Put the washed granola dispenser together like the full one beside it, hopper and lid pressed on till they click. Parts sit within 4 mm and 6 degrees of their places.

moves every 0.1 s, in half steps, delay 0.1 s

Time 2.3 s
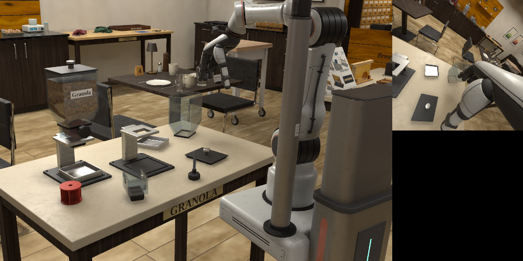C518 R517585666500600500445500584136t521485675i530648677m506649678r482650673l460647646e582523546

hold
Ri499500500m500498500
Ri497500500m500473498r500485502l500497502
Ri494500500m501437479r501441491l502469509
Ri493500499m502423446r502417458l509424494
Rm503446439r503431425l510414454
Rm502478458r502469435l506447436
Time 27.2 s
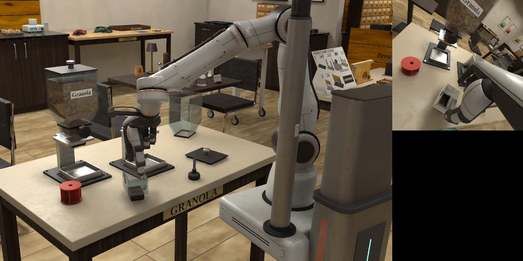C518 R453632570500600500462500593064t521508677i521626678m509562605r486557594l470555585e562523558

hold
hold
R503500503
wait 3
R500512500501502501500
R499526499
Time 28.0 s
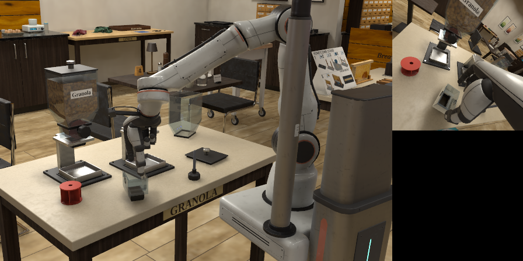C518 R453632571500600500463500593064t521508677i521626678m509562605r486557594l470555585e562523558

R501534499
R501530499
R501528501500502500500
R501530501
R501528501
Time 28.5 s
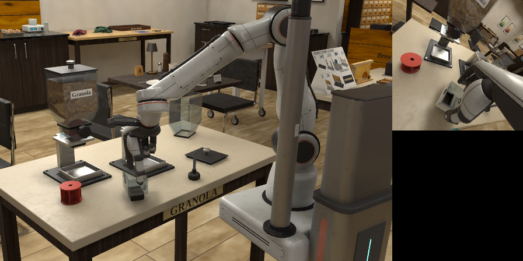C518 R453641570500600500464499593064t521508677i521626678m509562605r486557594l470555585e557524557

R503524500
R503512500
hold
R501498501
Rt500502500i500499500
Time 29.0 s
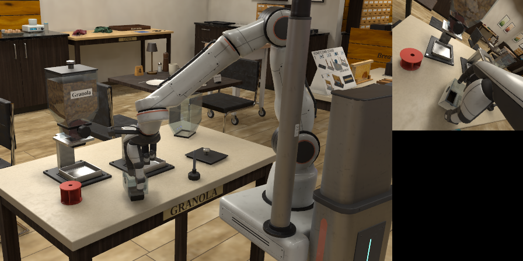C518 R453646570500600500464499593063t522509677i521625678m509562605r486557594l470555585e555525557

Rt500504500i500497500
hold
Rt500504500i500497500
Rt500503500i500497500
Rt500503500i500497500
Rt500503500i500497500
Rt500503500i500496500
Rt500499500i500496500
Ri500496500
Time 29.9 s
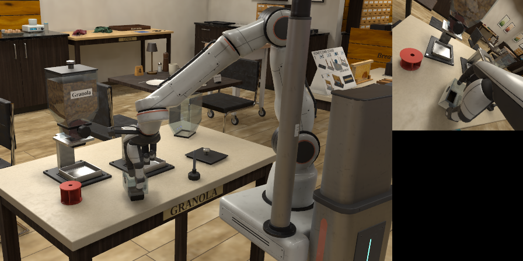C518 R453646570500600500464499593053t522515677i522618678m509562605r486557594l470555585e555525557

Ri500501500
Rt500511499i500490499m500500498r500500498l501500498
Rt501524497i502478497m500499495r500500496l501500496
Rt502533495i503469495r500500496
Rm500500495r500500496l501501496
Rt502533495i503467494m500500495r500500496l501501496
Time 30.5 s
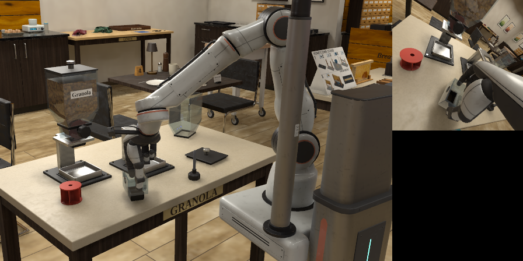C518 R453646570500600500464499593049t522518676i522614678m509561601r486557590l470555581e555525557

Rr500500496
Rm500500496r500501496l500501497
Rm500500496r500501496l500501497
hold
Rm500501496r499501496l500501497
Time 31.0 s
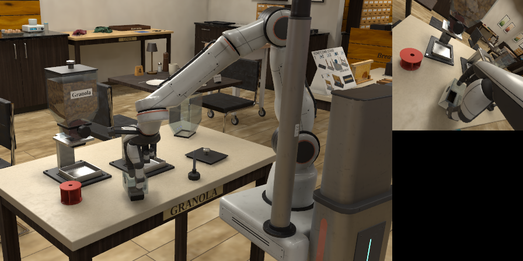C518 R453646570500600500464499593049t522517677i522614678m509562594r487558584l470557576e555525557

hold
hold
R501478501m500502498r500502498l500501499
R501458501
R503450500
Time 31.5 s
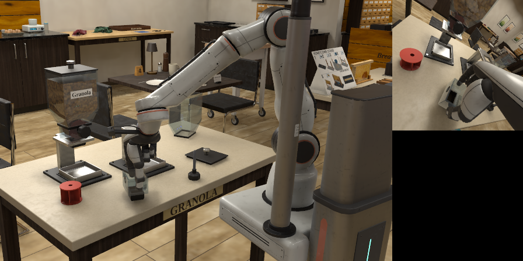C518 R453644570500600501464499593050t522517677i522614678m509563590r486559581l469559573e556524557

R503456500r499502499
R500472500
hold
hold
hold
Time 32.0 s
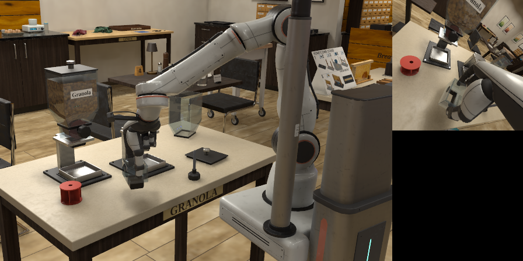C518 R453636570500600500464499593050t522517677i522614678m509565589r485561579l469559572e560524558

R502486514500506500500
R502472531500514500500
R500456550500524500500
R499442566500534500500
R497428582500542500500
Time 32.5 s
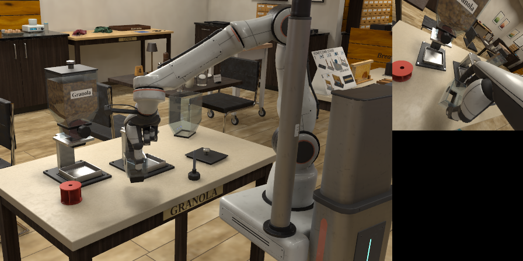C518 R453630576500600500474500596050t522517677i522614678m509565589r485561579l469559572e560524558

R496420593500548500500
R498416598500550500500
R499416599501550499500
R497420603501552499500
R496434605500554497500
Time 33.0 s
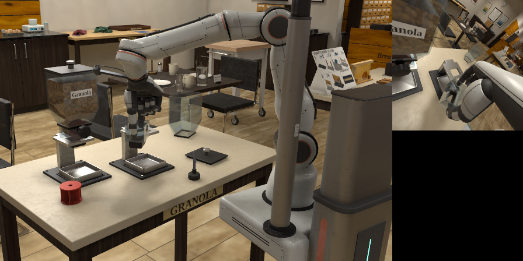C518 R452607603499600499522501598050t522517677i522614678m509565589r485561579l469559572e551526563

R497462606500554497500
R497488603501552499500
R499508591501546499500
R499518572501536499500
R501528545501522499500
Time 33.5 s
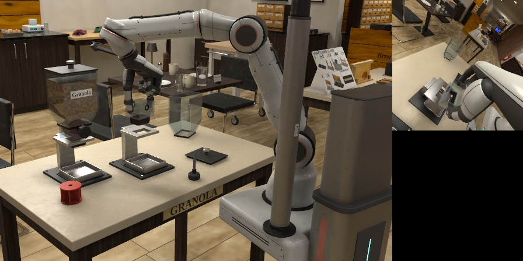C518 R451602629499600498563502577050t522518677i522614678m509565589r485561579l469559572e532534574

R502532520503510500500
R504520504
R503506500
R503498500500500500500
hold
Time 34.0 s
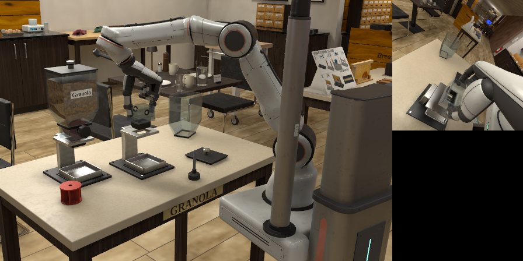C518 R450607634499600499569501573050t522517677i522614678m509565589r485561579l469559572e530536575

hold
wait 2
R503496497
R504496496
hold
hold
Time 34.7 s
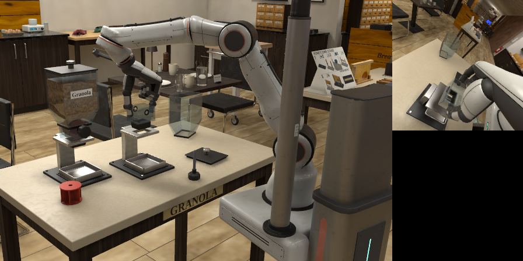C518 R450607634500600499569501572050t522517677i522614678m509565589r485561579l469559572e530536575

hold
R506504497
R509512495501500501500
R507516496
R503518497
R501522499
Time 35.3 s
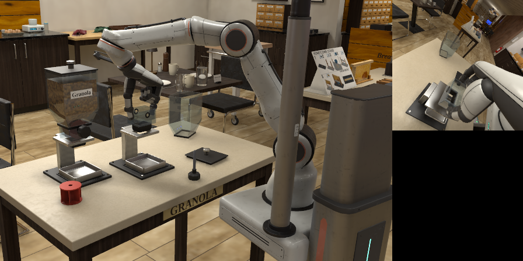C518 R451610633499600499569501572050t522517677i522614678m509565589r485561579l469559572e531535575

R504524499
R504524499
R504522499
R503512500t503534494
R503502500
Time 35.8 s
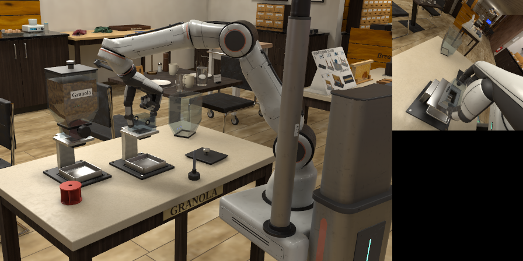C518 R451617633499600500569501573051t522517677i522614678m509565589r485561579l469559572e530536575

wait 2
Rt501517498i501484498
Rt500499500i500499500
Ri500501500
Rt500499500i500501500
Rt500499500i500502500
Rt500498500i500502500
Rt500492500i500509500m500498506r500498505l501498503
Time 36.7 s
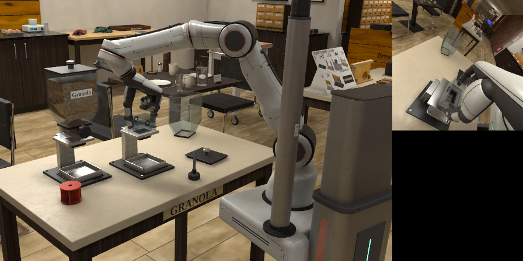C518 R451617633499600499569501573055t522514676i521617678m509565589r485561579l469559572e530536575

Rm500497510l501497505
Rt500495500m500497511r500497509l501497508
Rm500500509r500499506
Rm500501506r500500505l500500504
Rm500501504r500500503l501500502
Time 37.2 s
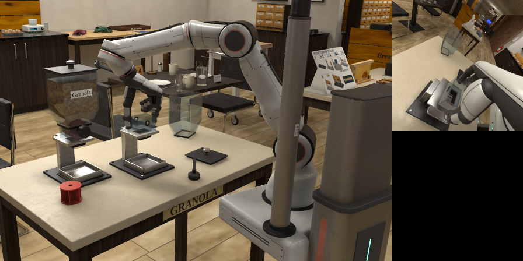C518 R451617633499600499569501573065t522507677i521625678m509562602r486558589l469556581e530536575

Rt500501500r500500503l501500503
hold
Rr500499502
hold
Rr500499501
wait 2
R503478500
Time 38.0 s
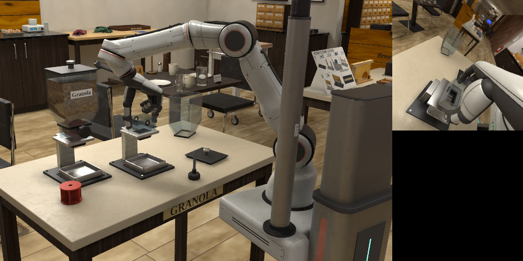C518 R451617633499600499569501573065t522508676i521625678m509562605r486557593l470556584e530536575

R503458497t500503500i500496500
R506446486501496499500t500509500i500490500
R510446472503488494500t500513500i500487500
R511454447507478490500t500512500i500487500
R509470424509468486500t500510500i500488500
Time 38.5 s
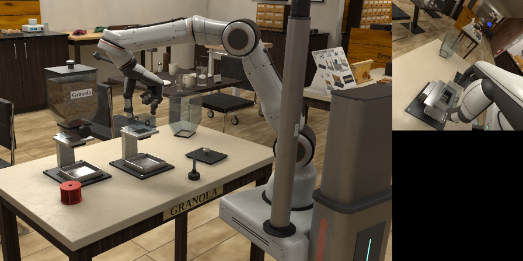C518 R452606629501600501564498577049t522518677i521614678m509562605r486557593l470556584e534533571

R497488405512458483500t499509500i500488500
R481502400513452482500t499509500i500489500
R466514395513448482500t500509500i500489500
R455524395513446485500t500510500i500489500
R447532396513446485500t500511500i500489500
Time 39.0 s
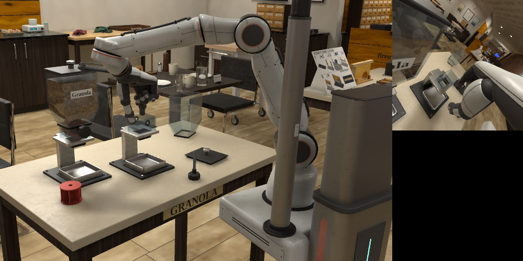C518 R448605603513598517525480595025t521532677i522596678m509562605r486557593l470556584e538531559

R443538397513446485500t500511500i500490500
R443542400510448485500t500511500i500495500
R444546402510448485500t500502499i500497499
R446550403510446485500t501510497i502487496m500500497r500500498l500500498
R447554405510446485500t500503500i500499500m500500501r500500501l500500501
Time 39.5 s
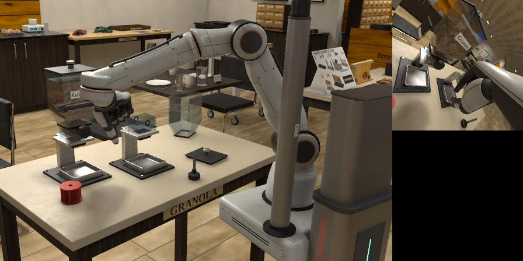C518 R432616577516591537473467591006t521546676i522584677m509562605r486557593l470556584e531535548

R452554410512448483500t501508499i501495499m500500499r500500499l500500499
R455558413512448481500t501516495i502487495m500500496r500501496l501501497
R458556422511448479500t500498501i500502501m500500501r500500501l501500501
R462556429512450478500i498509503
R467556438515450478500m500500503r500500503l500500502
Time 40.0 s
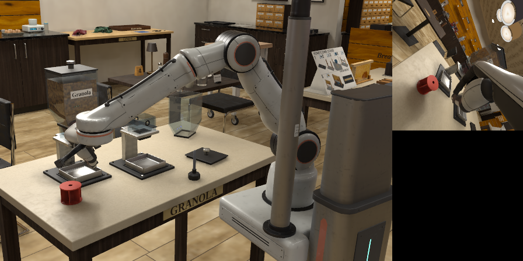C518 R420629556511583554432467565000t522556674i524575675m509562602r486557591l470556582e526540539

R470554446515452478500m500500501l500500501
R472552458517452474500
R471550469518454472500i500501500
R475546482517456474500
R479540492518460475500
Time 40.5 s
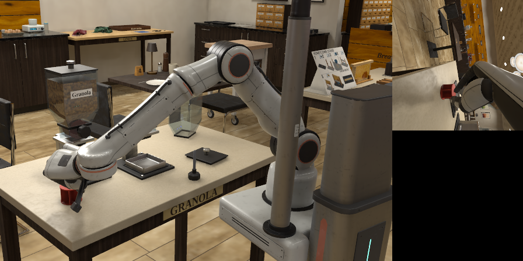C518 R410644542502568573403482519003t522549677i522584678m509562606r486557594l470556585e520547532

R483530502516466479500
R486524505513474482500
R490516507509480486500
R494510505506486492500
R498502504
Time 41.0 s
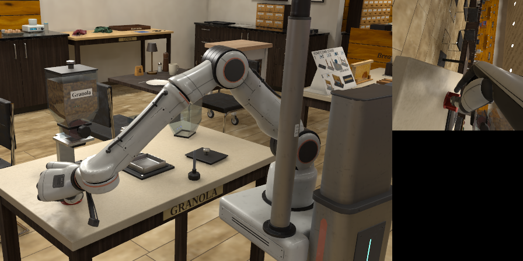C518 R406650542494558581400499494003t522549677i522584678m509562606r486557594l470556585e518549532

R500500503
hold
hold
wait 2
R500498503
hold
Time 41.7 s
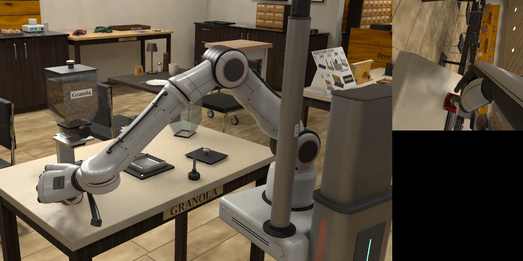C518 R405651542492557582400500491003t522549677i522584678m509562606r486557594l470556585e518549533

hold
hold
R499502514
R499506525
R499508531
R499506531
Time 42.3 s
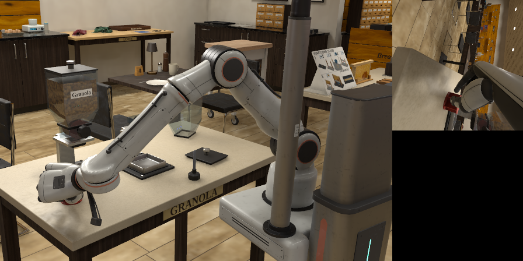C518 R405652545492557582400500491003t522549677i522584678m509562606r486557594l470556585e518549534

R500508530
R500510530
R499508525
R501506521
R501504513
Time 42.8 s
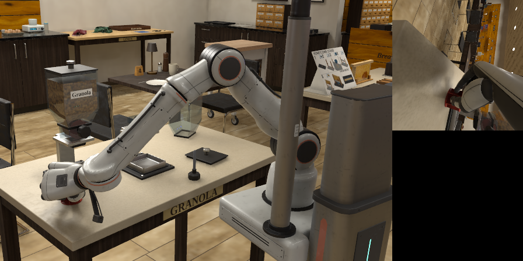C518 R404655553492557582400500491003t522549677i522584678m509562606r486557594l470556585e517548537

hold
R501498501
Rt499503500i500498500
Rt499505500i500496500
hold
Rt500505500i500496500
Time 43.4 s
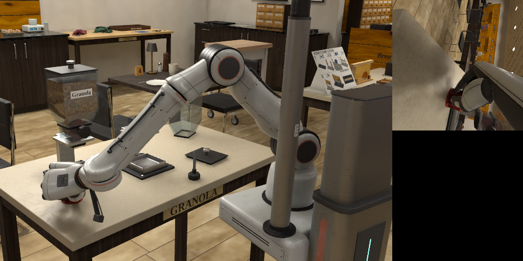C518 R404655554492557582400500491000t521552677i523581678m509562606r486557594l470556585e516548537

Rt500505500i500496500
Rt500505500i500496500
Rt500502500i500495500
R501500501t501503499i501496499m500500499l500500499
Rt501508497i501492497m500500496r500500496l500500497
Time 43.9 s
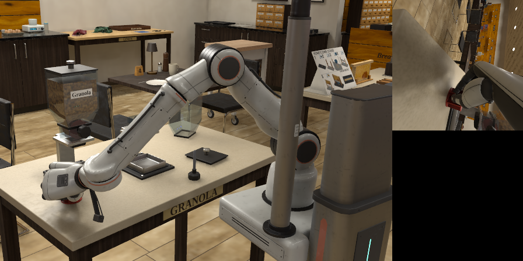C518 R404655554492557582400500491000t521556677i523578679m509562606r486557594l470556585e517548537

Rt502514495i502488495m500499495l501500496
Rt502514495i502488495m500500495r500500496l501501496
Rt502514495i503487495m500500495r500500496l501501496
Ri502487495m500500496r500500496
R503494500m500500496r500501496l501501497
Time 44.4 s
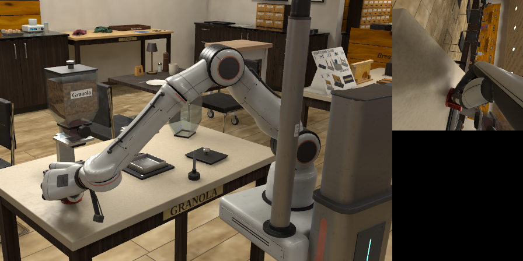C518 R404655554492557582400500491000t521558676i524577678m509562598r486557588l470557579e516549537

R503478500m500500496r500501496l500501497
R501460501
R501452501m500500496r500501496l500501497
R501456501
R500472500t502513496m500501496r499501497l500501497
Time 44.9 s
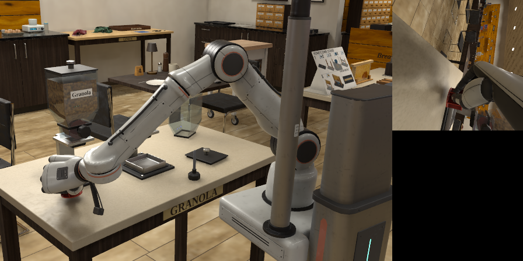C518 R404649554492557581400500491000t521558676i523577678m509562593r486558583l469558575e519546539

hold
Rm500502498r499502498
hold
R504496502
R508488509497506503500
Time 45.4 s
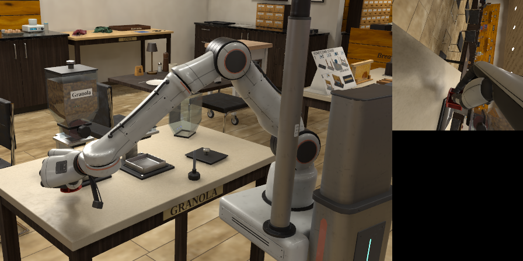C518 R404645554492557581400500491000t521558676i523577678m509564589r485560579l469559572e521544539

R513478518494512505500
R522464529490520510500
R530450538485526514500
R538438547481532520500
R545430557478540523500
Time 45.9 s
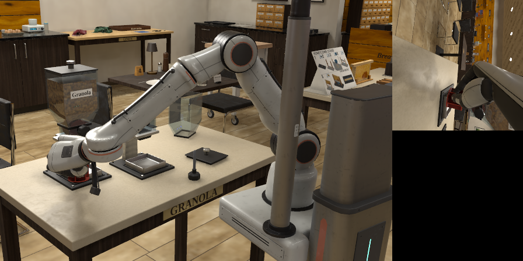C518 R411635562501566575401488511000t521558676i523577678m509565589r485560579l469559572e527538544

R547428560476544525500
R549430558475544526500
R549434556476546527500
R547438554478546529500
R545442554478544529500
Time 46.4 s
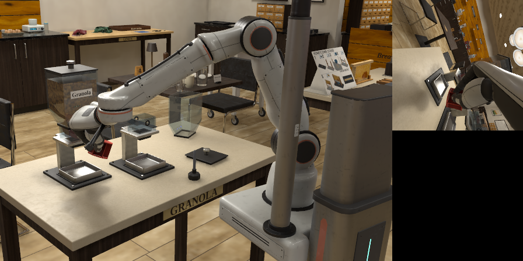C518 R424618577507584554420472553000t521558676i523577678m509565589r485560579l469559572e541530551

R543444553478544529500
R540448553479544530500
R538450552482544530500
R536452551482544530500
R535454552480544532500
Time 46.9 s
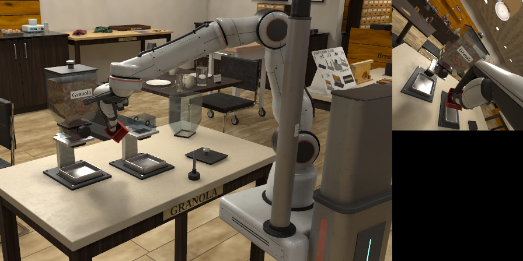C518 R434605589498594534457469585000t521558676i523577678m509565589r485560579l469559572e552525557

R533458554482544533500
R532460555483544532500
R529464555483542532500
R529464558485544533500
R529468558485544533500
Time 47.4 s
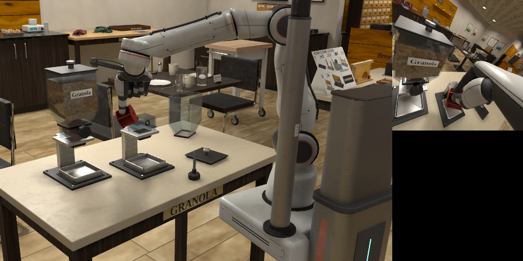C518 R441595604478595521504479598000t521558676i523577678m509565589r485560579l469559572e560523560

R527472559483544532500
R527478562485544531500
R527480562485544531500
R530482562482546530500
R530488562480546529500
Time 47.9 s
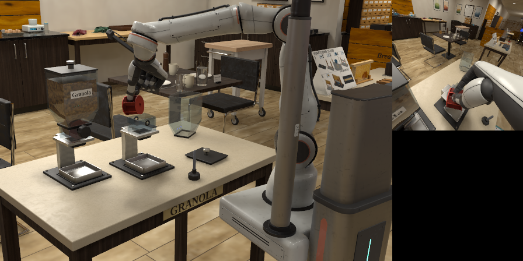C518 R446589620457588519546503589000t521558676i523577678m509565589r485560579l469559572e564523562

R529494558479542528500
R528498553479538525500
R527500546482534522500
R520508536485526516500
R515520522490516510500
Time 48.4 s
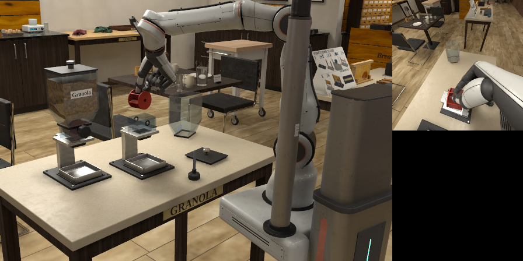C518 R452589633445581520568529568000t521558676i523577678m509565589r485560579l469559572e565523563

R508528509496508504500
R504520502
hold
hold
R503498500
hold
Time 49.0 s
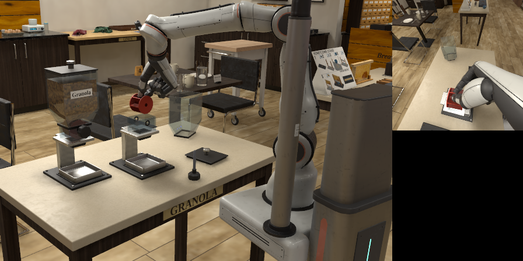C518 R453593635444580520570533563000t521558676i523577678m509565589r485560579l469559572e565523564

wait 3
R504508496500502500500
R505516493500506500500
R503520494
R504518499
R504522502
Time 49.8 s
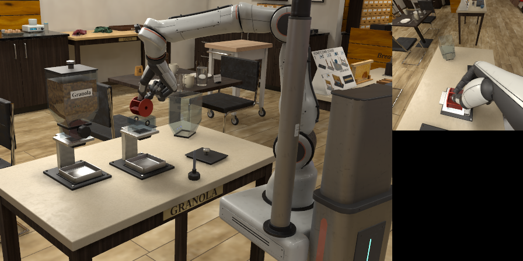C518 R453597634445580522572533561000t521558676i523577678m509565589r485560579l469559572e564523564

R504526502
R503532500
R503534500
R504534499
R504528499
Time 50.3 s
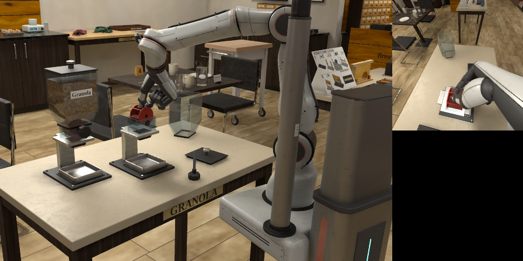C518 R453604634445580522572533561000t521558676i523577678m509565589r485560579l469559572e563523564

R503520500
R503514500
R503506500
hold
Rt503513496r500501500
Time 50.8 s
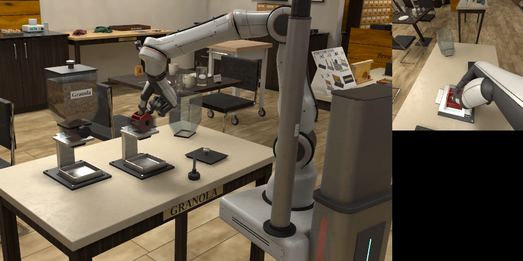C518 R453610634445580522572533561000t521557677i524577678m509565589r486561580l469559572e562523565

hold
Rt503510497i502490497
Rt501503499i501497499
R503500500t500499500i500501500r500499500
Ri499501500
Rt500498500i499502500
Rt500498500i500502500
Rt500494500i499505500m500499502r500500502l500499502
Rt500494500i499505500m500501505r500500505l501497504
Rm500499507r500499505l501498507
Rm499498511r500498509l501499505
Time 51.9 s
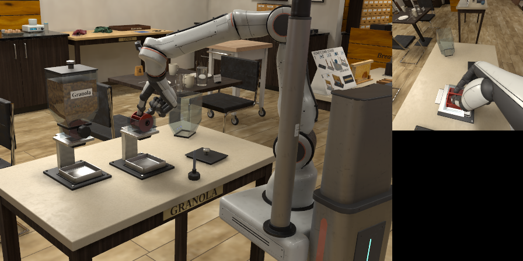C518 R453610634445580522572533561001t521551677i523582678m510564592r486559582l469558574e562523565

Rl500500503
Rm499500503r500499507l500500502
Rm500500503r500500503l500500502
Rm500500503r500500502l501500502
Ri500502500r500500501l501500502
